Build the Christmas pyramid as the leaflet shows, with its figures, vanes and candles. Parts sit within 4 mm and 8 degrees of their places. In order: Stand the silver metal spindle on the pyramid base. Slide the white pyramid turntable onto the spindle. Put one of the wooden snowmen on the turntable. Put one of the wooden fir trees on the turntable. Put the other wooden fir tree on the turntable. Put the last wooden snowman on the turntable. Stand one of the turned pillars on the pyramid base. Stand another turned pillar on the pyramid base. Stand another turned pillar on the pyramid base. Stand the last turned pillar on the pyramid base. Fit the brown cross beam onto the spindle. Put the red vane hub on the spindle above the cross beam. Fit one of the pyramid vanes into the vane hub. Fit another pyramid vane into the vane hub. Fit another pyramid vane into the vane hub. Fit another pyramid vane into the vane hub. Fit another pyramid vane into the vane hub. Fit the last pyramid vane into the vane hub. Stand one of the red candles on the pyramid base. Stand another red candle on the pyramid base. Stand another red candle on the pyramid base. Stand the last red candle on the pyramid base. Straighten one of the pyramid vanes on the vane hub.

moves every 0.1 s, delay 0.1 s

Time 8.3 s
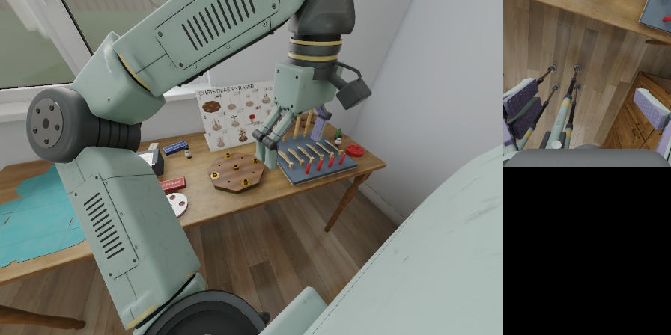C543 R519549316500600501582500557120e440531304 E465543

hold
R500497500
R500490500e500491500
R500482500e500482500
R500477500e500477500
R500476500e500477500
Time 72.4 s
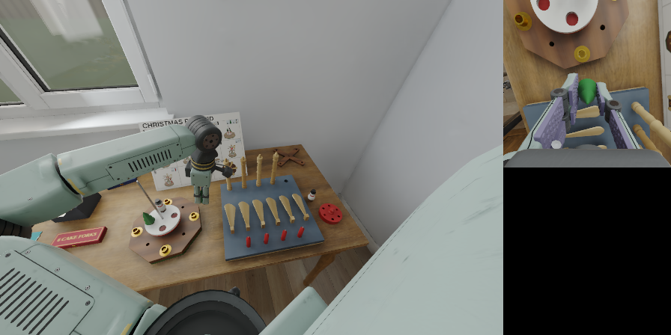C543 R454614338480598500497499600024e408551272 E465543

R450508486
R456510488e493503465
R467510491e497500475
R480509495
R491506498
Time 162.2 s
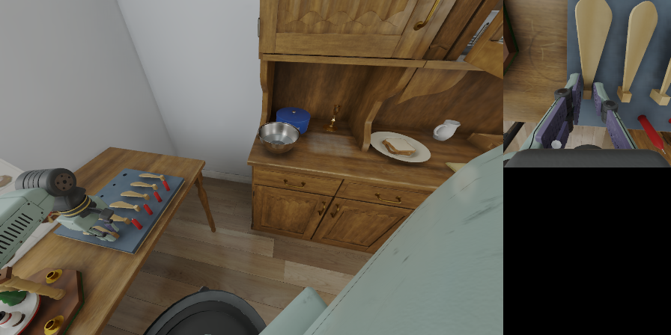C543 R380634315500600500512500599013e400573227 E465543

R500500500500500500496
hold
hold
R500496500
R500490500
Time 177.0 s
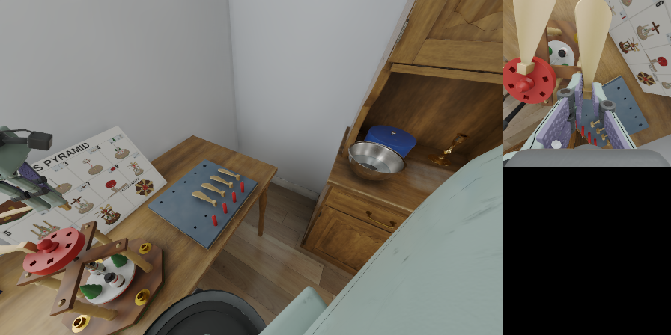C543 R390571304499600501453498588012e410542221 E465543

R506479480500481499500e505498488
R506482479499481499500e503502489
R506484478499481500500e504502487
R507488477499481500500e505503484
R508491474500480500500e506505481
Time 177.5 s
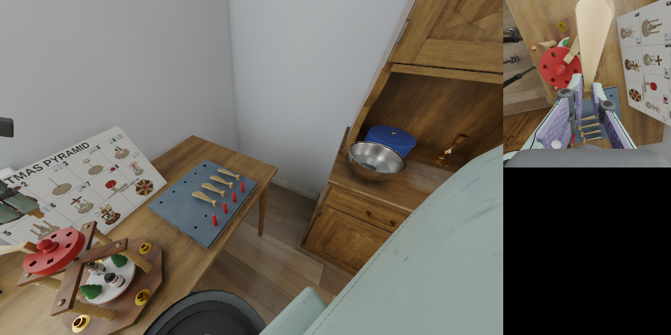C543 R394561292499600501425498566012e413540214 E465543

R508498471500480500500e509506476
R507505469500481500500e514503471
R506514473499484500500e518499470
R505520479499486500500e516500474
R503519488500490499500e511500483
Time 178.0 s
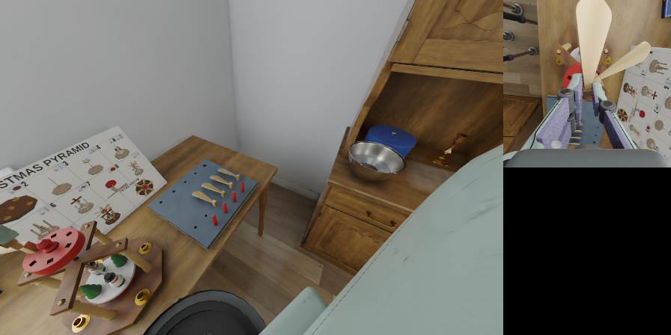C543 R397564277497600500407498537012e420541200 E465543

R501514495500495499500e508498490
R500508498500498500500
hold
hold
hold
R500501501500500499500
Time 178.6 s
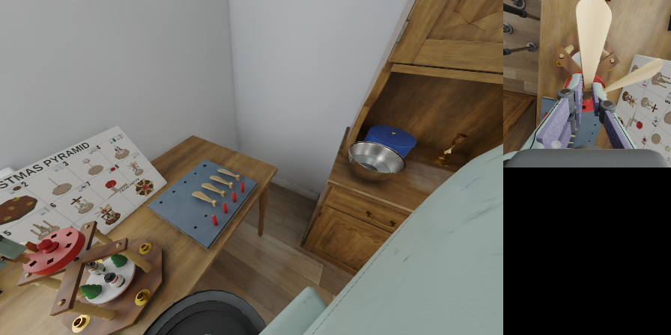C543 R398569275498600500405498530012e424541194 E465543

R499503500500500497500
R498505500500500496500
R498505500500500497500
R499504500
R500503500
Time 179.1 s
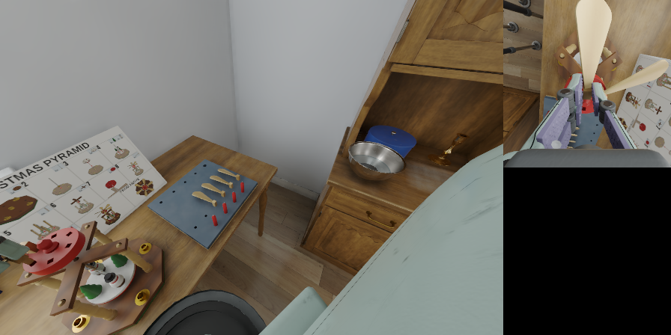C543 R397571275503600500405502530012e422543195 E465543

R500503500
R500503500
R500503499
R501503499
R501504500
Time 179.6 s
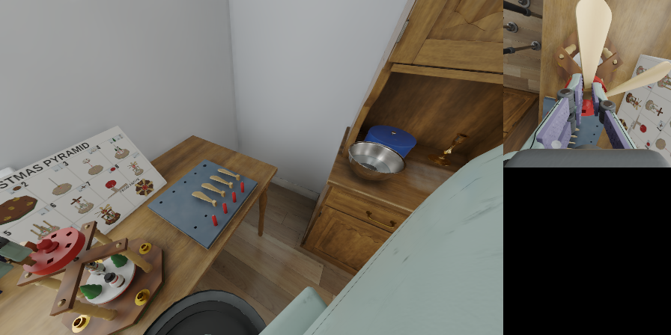C543 R397573275502600500405502530012e422543195 E465543

R500505501
R500505500
R500505500
R500505500
R500504500
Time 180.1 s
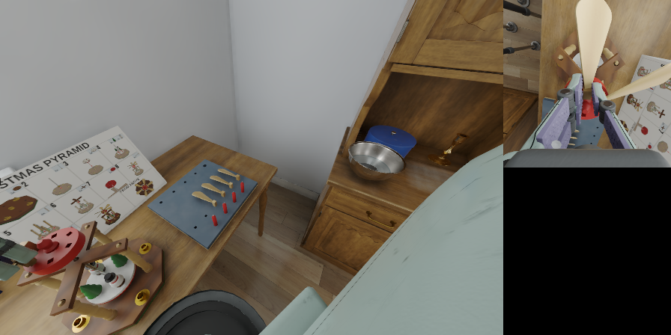C543 R398575275502600500405502530012e422545194 E465543

hold
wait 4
R501501500
hold
hold
R500501500500500500510
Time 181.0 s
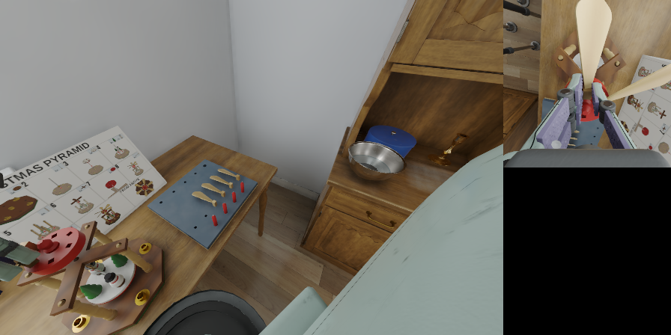C543 R398576275502600500405502530012e422545194 E465543

R500501500500500500508
R500500500
hold
hold
R500496500
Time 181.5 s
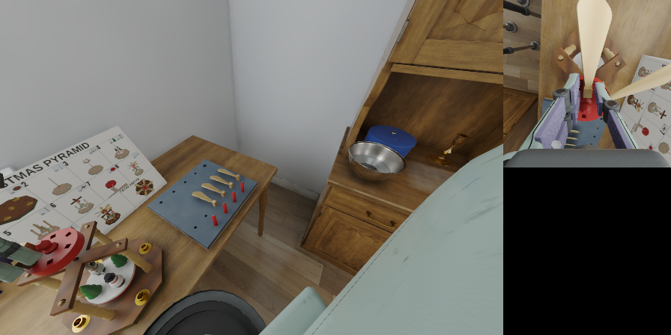C543 R398576275502600500405502530020e422545194 E465543

R499489500
R500483501
R502481502500501499500
R507484509500504500500
R514491518500507500500e491498515
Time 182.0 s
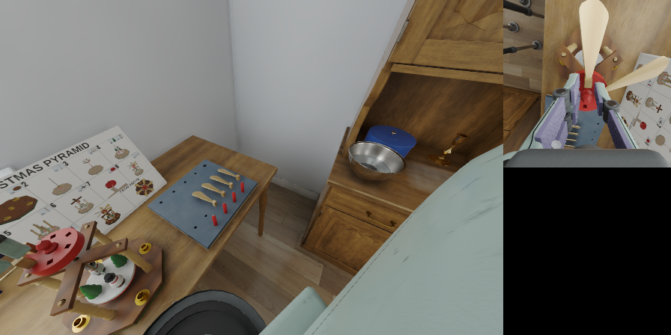C543 R398569276503600501405503531020e422542195 E465543

R522499527500510500500e487501520
R527505534500513500500
R528508535500515500500
R528509535500517500508
R526509533500518500500
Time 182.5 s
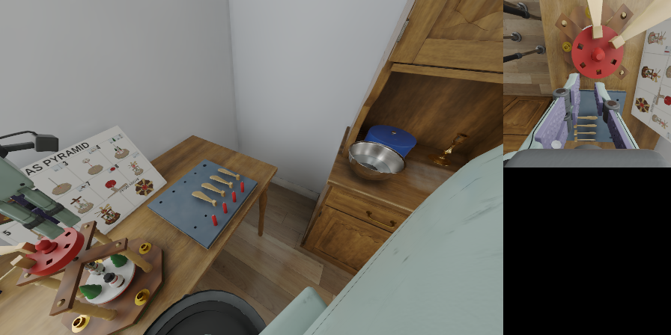C543 R411569292502600499415502552020e416541206 E465543

R524509530501517500500
R524511529501518500500
R523511528501518500500
R522512528500518500500
R520512526500518500500
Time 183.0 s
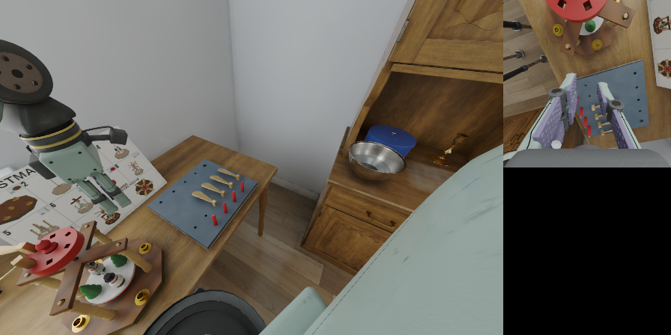C543 R424575308502600499436502577028e409542222 E465543

R521513525501518500500e493503528
R520514524501517500500
R518514522501516500500
R516513519500514500500
R512510514500511500500
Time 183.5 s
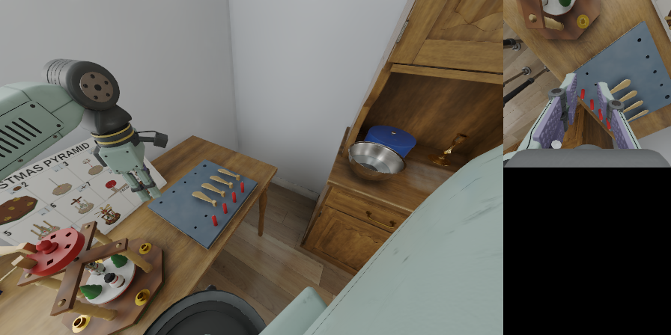C543 R434583321501600499464502593028e406545238 E465543

R507506508501507500500
R503503504501504500500
hold
hold
R500500500
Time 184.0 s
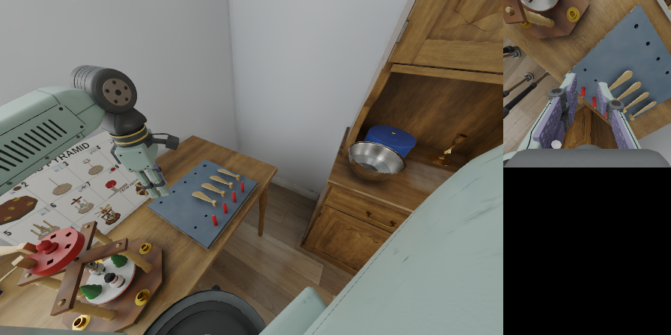C543 R437585324501600499473501596028e405546243 E465543

hold
R501502502500501500500
R506510510500505499500e501498508
R514524522500512499500e501499520
R522538532500520499500e503498533
R529549537501526500500e505499541
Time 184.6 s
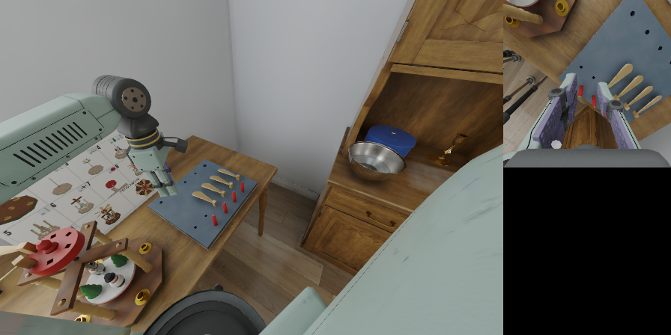C543 R441592331501600499485502599028e405546248 E465543

R534556538501529500500e508498545
R534555532502529500500e510498542
R530549525502526500500e511499537
R523539517502521501500e510499529
R514524510502514501500e506500517
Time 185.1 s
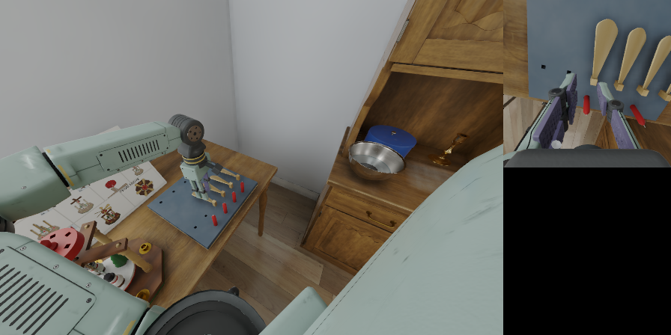C543 R457619348500600499534501594028e409545271 E465543

R507511504501507500500e502499506
hold
hold
R500505500e497507500
R500511499e494514500
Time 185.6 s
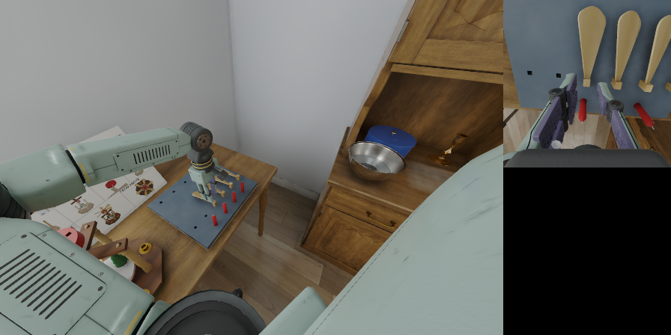C543 R460624349500600500543500590028e411545276 E465543

R500515499e492521501
R499517500
R500515500501500500500
R500512500
R500508500
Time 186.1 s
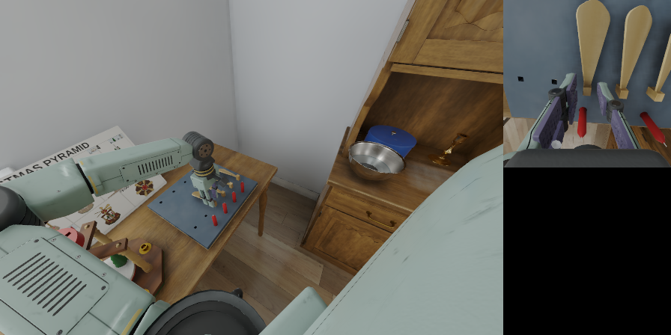C543 R460632349500600501543499590028e409553277 E465543

R500505500
R500502500
hold
hold
R500500500500500500481
hold
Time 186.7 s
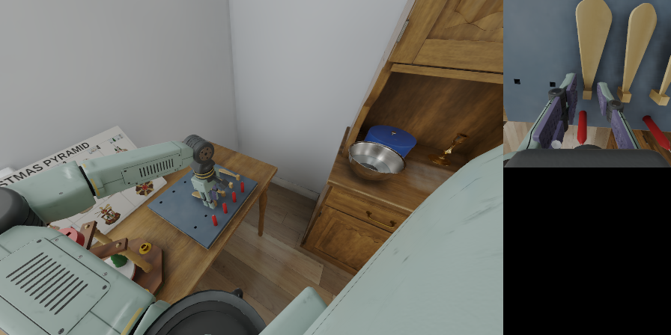C543 R460634349500600501543499590028e408554277 E465543

hold
hold
hold
hold
hold
R500500500500500500496
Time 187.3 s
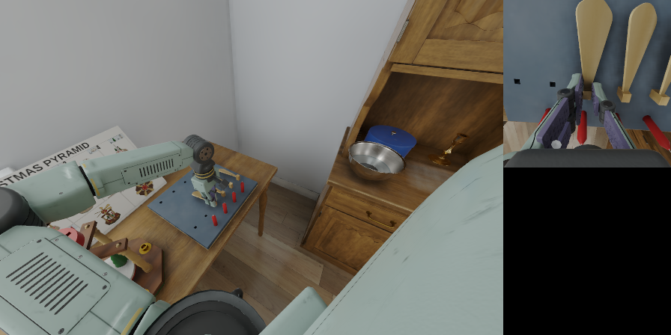C543 R460634349500600501543499590012e408554277 E465543

R500497500
R500491500
R500485500
R500481500500499500500
R499474498499495500500
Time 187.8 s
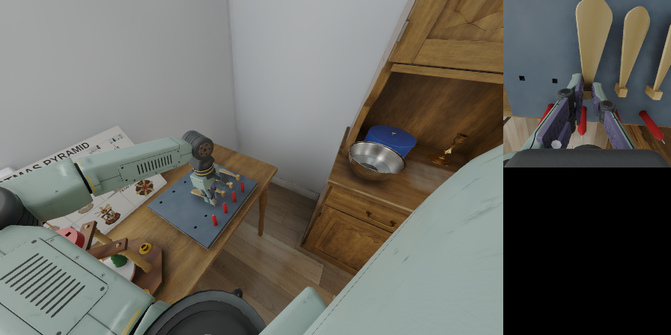C543 R460629349500600501543499590012e409552276 E465543

R496464494499489500500e497496489
R493457491500482500500e495498484
R491454488500476500500e495498483
R491453486499473500500e498491483
R490456486499472500500e498495486
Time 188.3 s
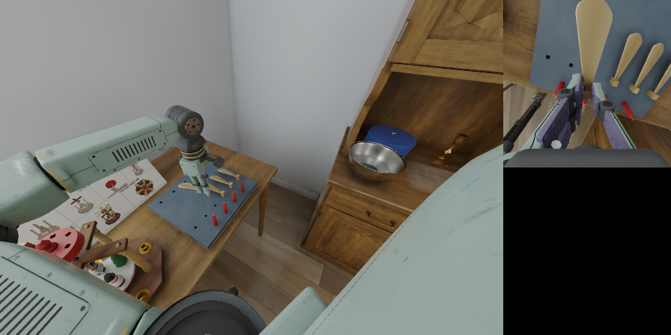C543 R457608345500600501514499599012e407549270 E465543

R489457486499469501500e500490485
R489461486499469501500
R489463485499469500500
R487465483499469500500e501489481
R485469481499469500500e500493480
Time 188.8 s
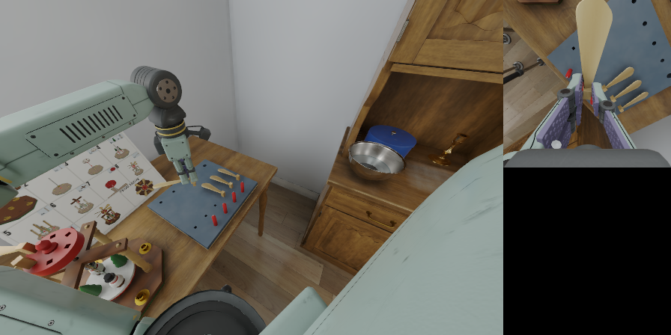C543 R451586337499600500458500591012e408540260 E465543

R483474479499469500500e503487474
R481476476499468500500
R480480474499468500500e502493469
R479485472499468500500e499502471
R478488472499469500500e502499468
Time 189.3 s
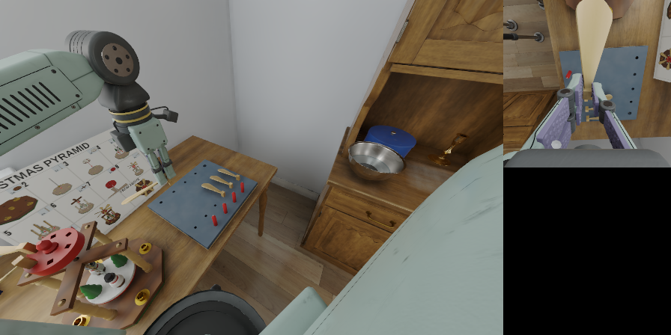C543 R441573324500600499415501552012e409536245 E465543

R477489470499469500500
R477491468499468500500
R477494468499469500500e503506467
R475495467498468500500e501512469
R473496466499469500500e504511468
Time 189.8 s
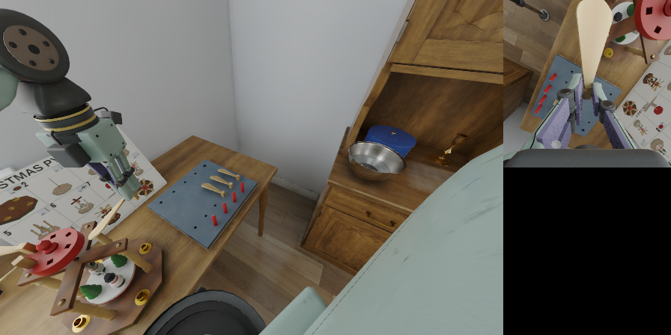C543 R429569307501600499400501496012e412535226 E465543

R473496464499470500500e506511466
R473497462499471500500e509509465
R471499461499473500500
R472500462499477500500
R475502465499481500500
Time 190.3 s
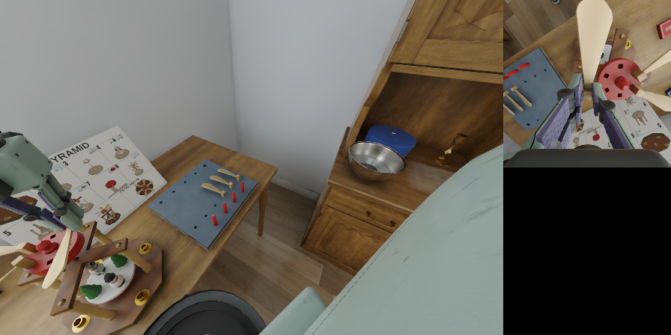C543 R414567287503600499417502445012e416541206 E465543

R481504473499487500500e516499476
R487505483e512498484
R494504492500498500500
hold
R499501500
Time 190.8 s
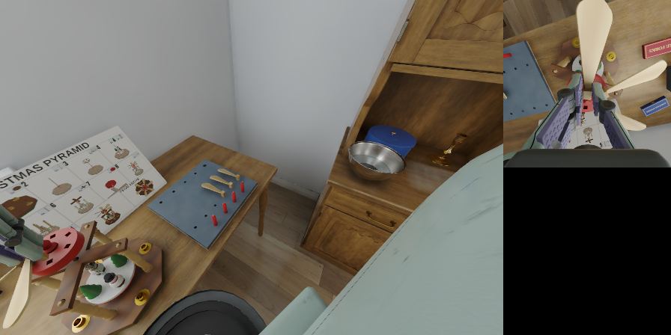C543 R407569276503600499427502432012e423542195 E465543

hold
R500500500
R500501499
R500503498501500500500
R499504498502500500500
R499504498
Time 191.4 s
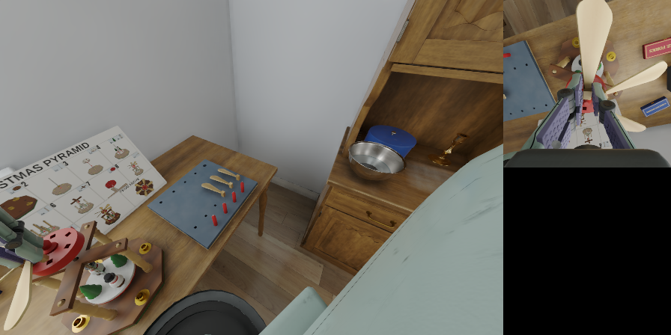C543 R407570276503600500427502432012e423542195 E465543

R500504499
R501504500
R500503500
R500503500
R500503500
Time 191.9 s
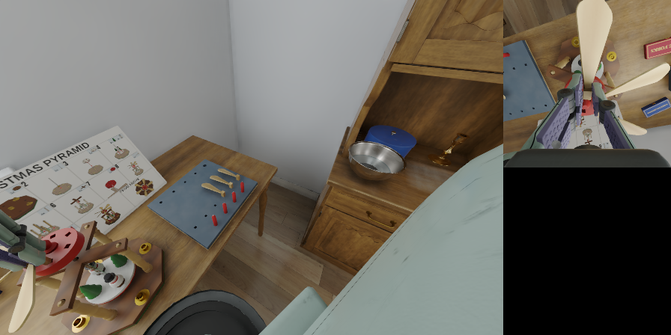C543 R406572276503600501427503432012e423544193 E465543

R500503501
R500504501
R501505500
R500505500
R500505500
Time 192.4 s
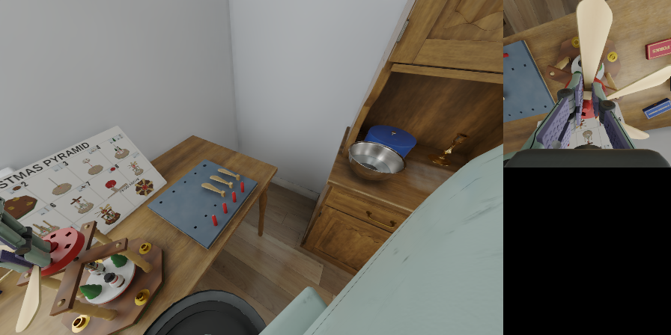C543 R407574276503600501427503432012e423545193 E465543

R500505500
R500504500
hold
hold
R500501500500500500510
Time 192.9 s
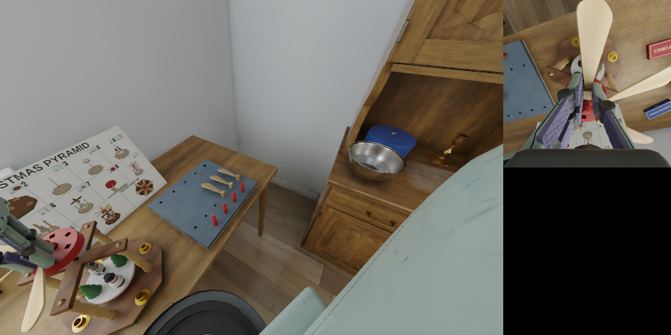C543 R407576276503600501427503432012e423546193 E465543

R500500500500500499508
hold
R500500500
R500499500
R500493500
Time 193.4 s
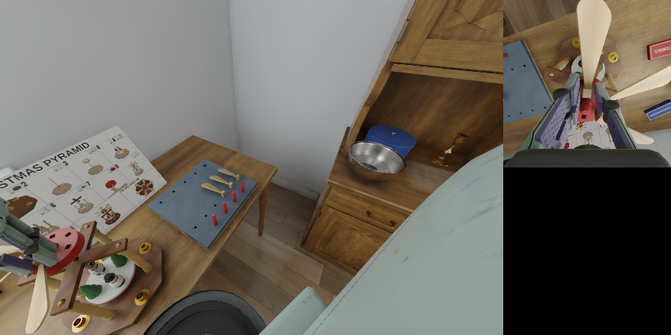C543 R407576276504600501427504432020e422546193 E465543

R500486500500501501500
R501480501500502501500
R505479504500503500500
R515483512500507500500
R525488519500512500500e491493518
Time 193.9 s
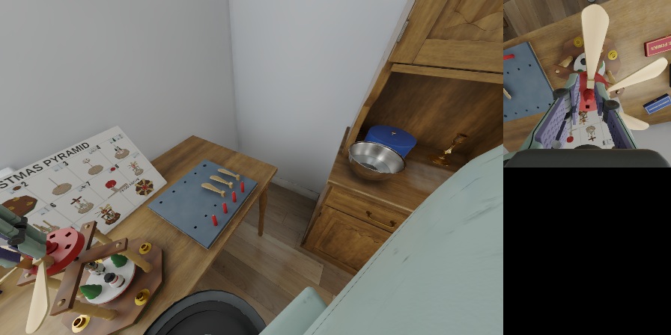C543 R408567277503600501424503435020e423543195 E465543

R535494526500518500500e484499525
R539499529500522500500e483500529
R541502530500525500500
R540504530500527500508
R537505529500528500500
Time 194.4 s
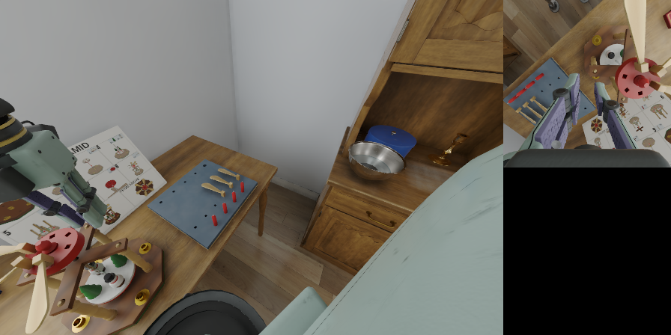C543 R427565291502600499405502468020e416540208 E465543

R536506530500529500500
R534507530501529499500
R532508529501529499500
R530509530501530500500
R528510530501530500500
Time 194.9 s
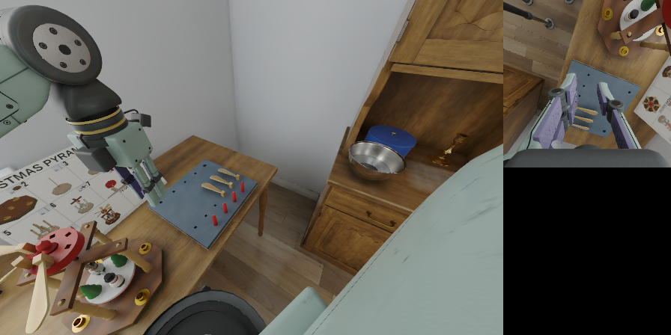C543 R446569307502600498402502521028e409540230 E465543

R527511531500530500500
R525513531501530500500
R523515531501530499500
R520517532501530499500
R518520533501530500500e503512541
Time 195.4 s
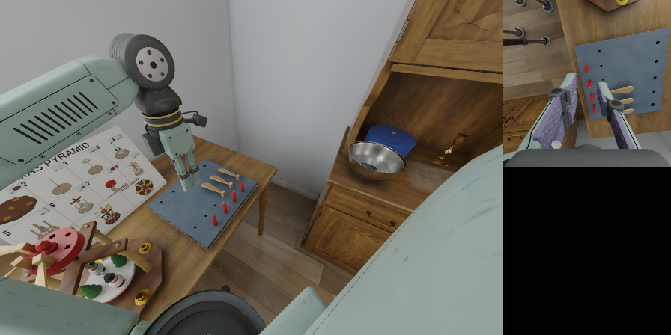C543 R459576324500600498429502571028e406544256 E465543

R516522532501530500500e507502531
R513525533501530500500e507505529
R510527533502529500500e505515530
R508531533501529499500e505513526
R505532530501527499500e506508520
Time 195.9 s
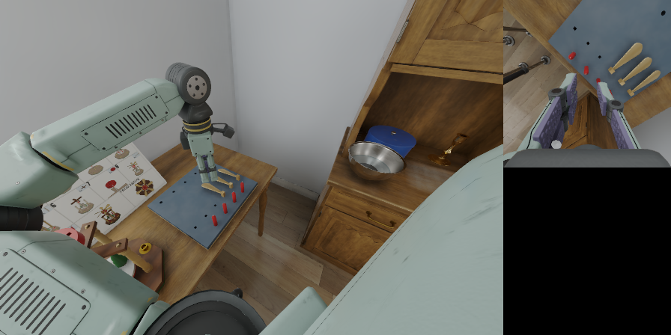C543 R467589342499600498478502597028e409550275 E465543

R502530525501524500500e504512517
R501527521502520500500
R500519514502513500500
R499512508501507500500
R499505504500503500500
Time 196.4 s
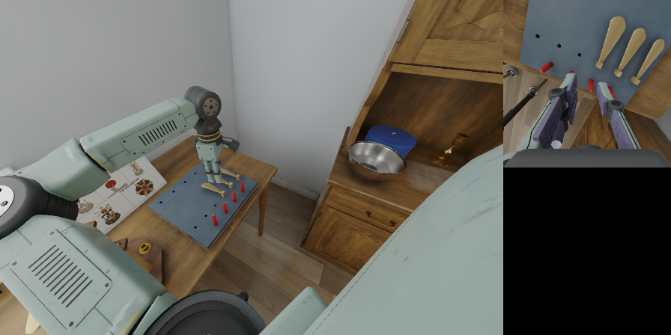C543 R468603353499600499514501599028e411556285 E465543

hold
hold
R500499499
hold
hold
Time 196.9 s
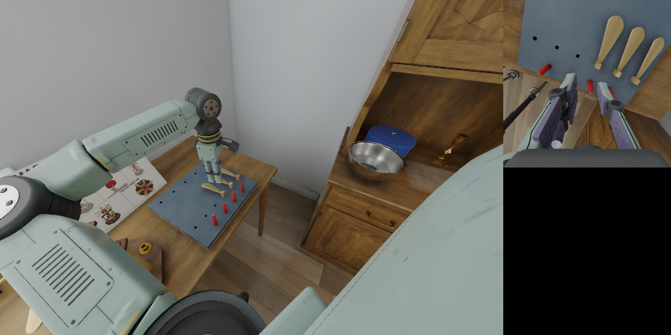C543 R468603354499600499515501599028e411557286 E465543

R500499499
hold
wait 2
R501502501500501500500
R502510505500504500500e502495501
R504523509500509499500e505489503
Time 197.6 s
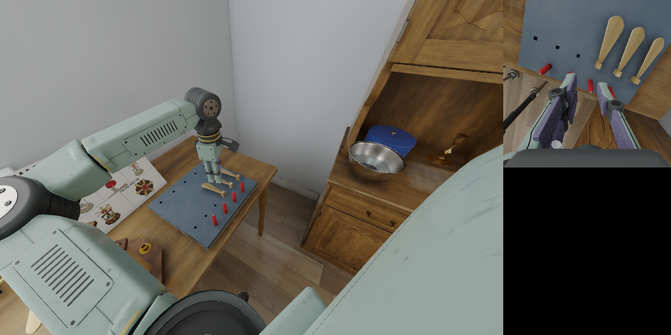C543 R468603354499600499516501599028e411557285 E465543

R503533512500514499500e507485504
R500538513500516499500e508484504
R495537512501515500500e508485504
R494528509502511500500e506487502
R495515505501506500500e503491500
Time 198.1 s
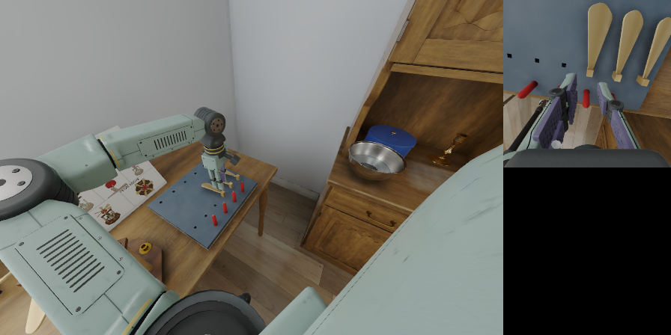C543 R468620360500600499538501592028e415550288 E465543

hold
hold
R500505500501500500500
R500511500
R500516500
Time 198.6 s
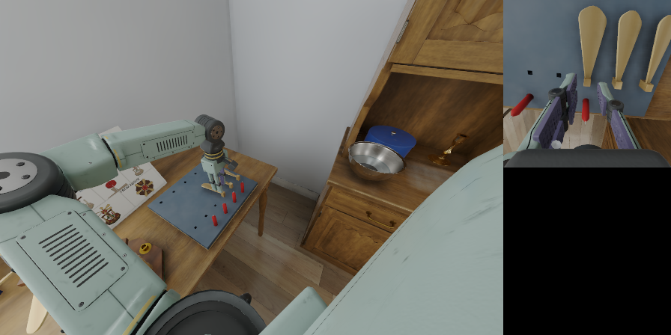C543 R467625361500600500543500590028e416548288 E465543

R501517501
R501516500
R500513500
R500508500
R500505500
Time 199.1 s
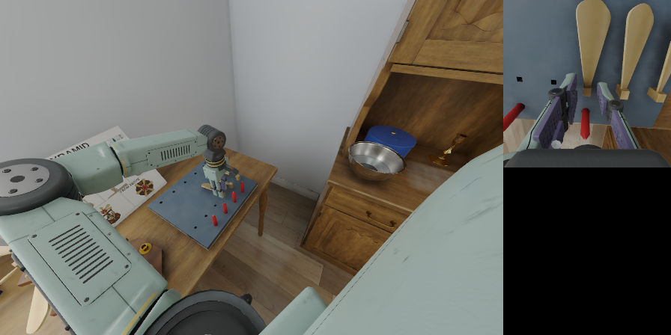C543 R467633361500600500543500590028e415552289 E465543

hold
hold
hold
R500500500500500500481
hold
hold
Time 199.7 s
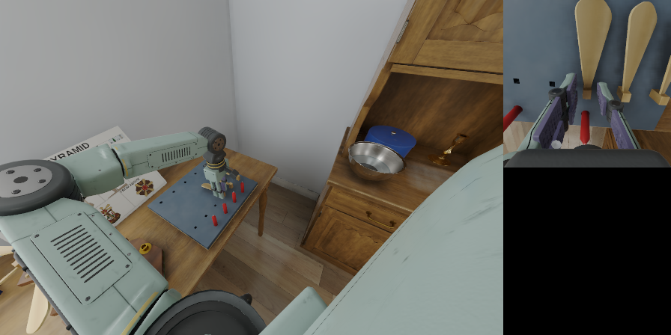C543 R467634361500600500543500590026e415553290 E465543

hold
hold
hold
hold
R500500500500500500496
R500496500
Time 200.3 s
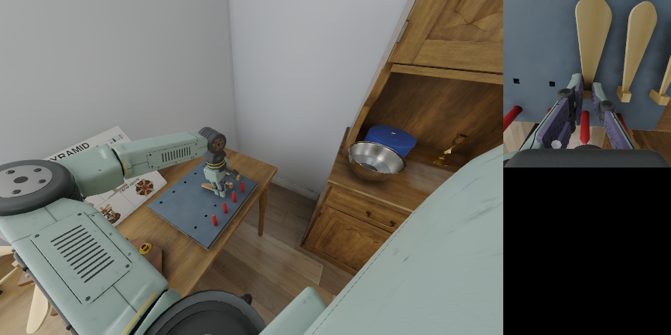C543 R467634361500600500543500590012e415553290 E465543

R500490500
R500484500
R500480500500499500500
R497474498500493500500e496499492
R491466493500484500500e493499486
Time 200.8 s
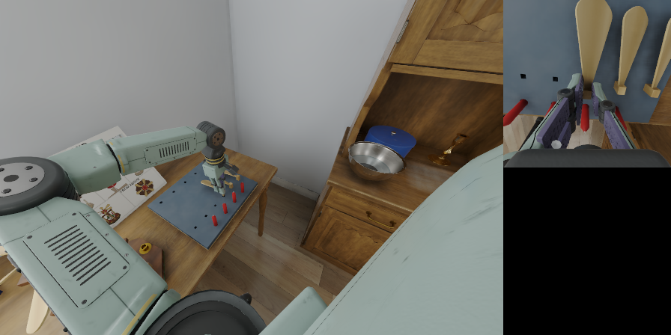C543 R467628361500600501543499590012e415550288 E465543

R487462487500477500500e490499481
R485461484499472500500e491494479
R483464483499469500500e491497479
R483467482499468501500e494493479
R484471482499468501500e494494479
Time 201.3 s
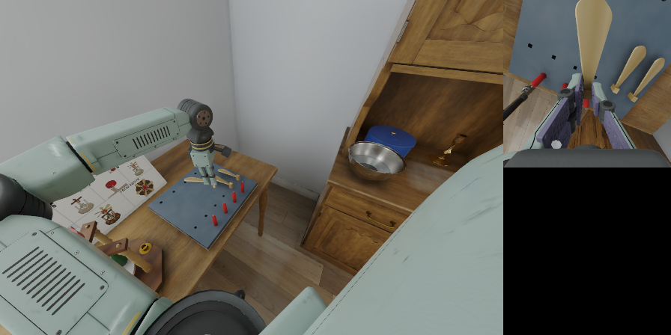C543 R460608354500600501500499600012e411549278 E465543

R485471482499467501500e495495481
R485474483499467500500e497491480
R485476483499467500500e501482478
R486476484499467501500e499488480
R486477483499467501500e497496483
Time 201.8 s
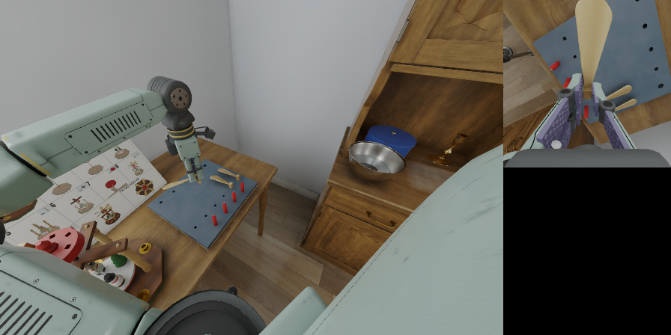C543 R452593345499600500443500582012e409543267 E465543

R486479483499467500500e499492480
R486480483499467500500e502487478
R487480482499467501500e500495482
R487480482499467501500e500495481
R486482482499468500500
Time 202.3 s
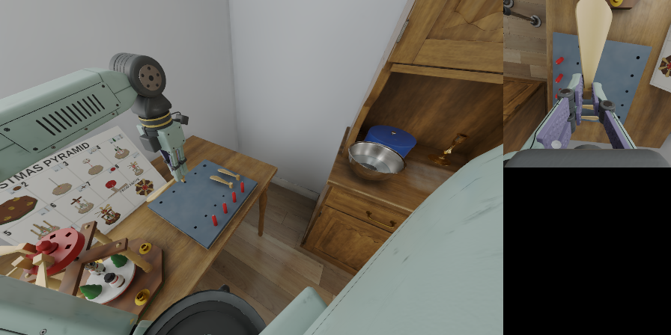C543 R445582335499600498406500533012e408539256 E465543

R486481481499467500500
R486483480499467500500e501496479
R485483480499467500500e500499479
R485485479499467500500e505492475
R485484478499467500500e505493475
